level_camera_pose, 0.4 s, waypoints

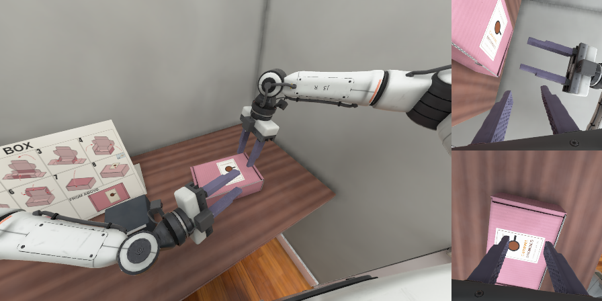R 71 389 384, -18 98 -5, 41 4 -91, 60. L 28 360 252, 70 16 70, -14 -93 35, 50. Base. Head -13 43. Camera 539, 0 68 73, 100 0 0
R518597346482598495541504409060 L507590313570516570486407535050 B500500500 E500500

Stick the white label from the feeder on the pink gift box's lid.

R527590351480598496550507413060 L507590313570516570487407535050
